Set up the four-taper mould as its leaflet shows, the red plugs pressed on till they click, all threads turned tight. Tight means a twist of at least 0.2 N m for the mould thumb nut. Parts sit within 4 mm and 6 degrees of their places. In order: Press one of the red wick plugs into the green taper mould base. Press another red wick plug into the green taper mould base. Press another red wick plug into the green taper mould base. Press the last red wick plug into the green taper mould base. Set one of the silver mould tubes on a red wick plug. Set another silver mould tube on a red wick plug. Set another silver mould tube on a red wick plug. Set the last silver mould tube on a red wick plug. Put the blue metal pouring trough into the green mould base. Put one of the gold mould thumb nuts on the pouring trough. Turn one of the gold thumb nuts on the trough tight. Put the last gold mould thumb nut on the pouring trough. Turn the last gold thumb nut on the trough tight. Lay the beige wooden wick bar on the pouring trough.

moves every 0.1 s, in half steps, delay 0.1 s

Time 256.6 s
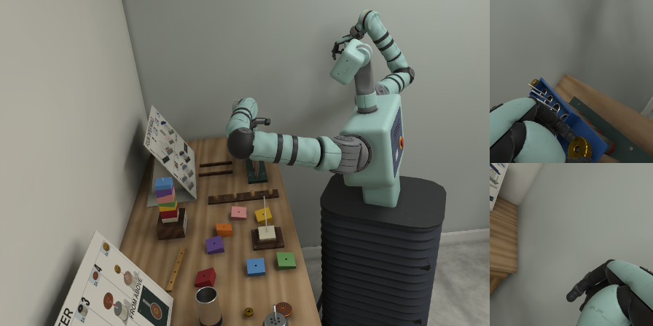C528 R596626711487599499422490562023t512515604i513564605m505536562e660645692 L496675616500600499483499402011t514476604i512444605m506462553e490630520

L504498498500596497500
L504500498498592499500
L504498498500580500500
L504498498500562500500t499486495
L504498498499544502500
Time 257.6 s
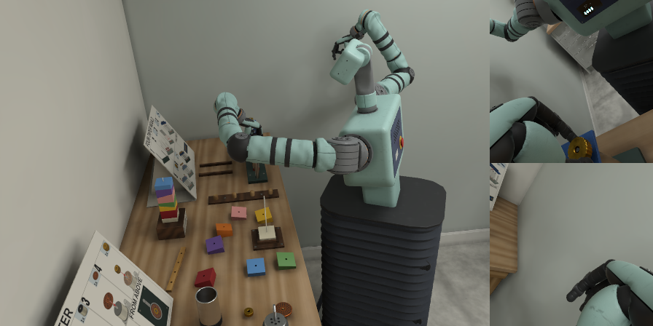C528 R596626711487599499422490562023t512515604i513564605m505536562e661645692 L496675616500600501409500459011t513477604i512445605m506462553e488642539

L503498497500496500500t501500500i500501500
L503498497500488500500t500501500i500499500
L503498497500478500500t500501500i500498500
L503498497500464500500t500501500i500498500
L501496496500448500500t500502500i500497500
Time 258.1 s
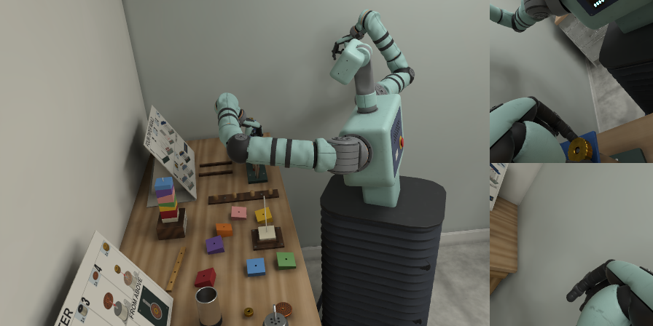C528 R596626711487599499422490562023t512515604i513564605m505536562e661645692 L496675616500600500415500447015t513480604i512443605m506462553e487642537

L501496496500428500500t500504500i500496500m500501503e500480448
L501498496500412500500t500505500i500496500m500501506
L501496496500404500500t500503500m500501507
L503496497502402501500m500500505
L501496498502402501500m500500504
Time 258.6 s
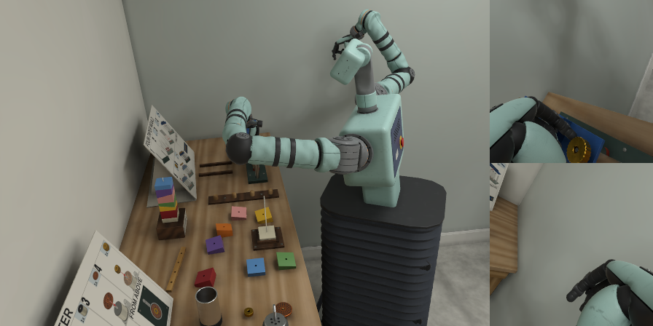C528 R596626711487599499422490562023t512515604i513564605m505536562e661645692 L496675616500600498476499403021t513484604i512438605m506464559e488635523

L501496498503402500500
L501496498502400501500
L501496498500400500500
L500496497500400503500
L500496497500400503500e540428579
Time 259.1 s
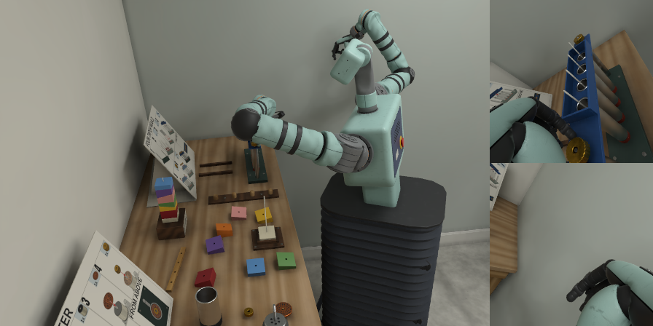C528 R596626711487599499422490562023t512515604i513564605m505536562e661645692 L496675616502600500564499423021t513484604i512437605m506464562e494617525

L501496498499400502500
L501496498497400503500
L500496497497400503500
L498494496497400503500
L501494496497406503500
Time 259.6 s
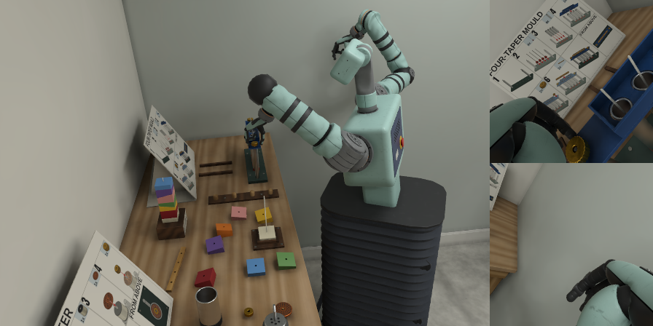C528 R596626711487599499422490562023t512515604i513564605m505536562e660645692 L496676616501600501600499507021t513484604i512437605m506464562e507600548

L503494497499420502500
L501496498499438502500
L500496497499458502500
L501496496499476502500
hold
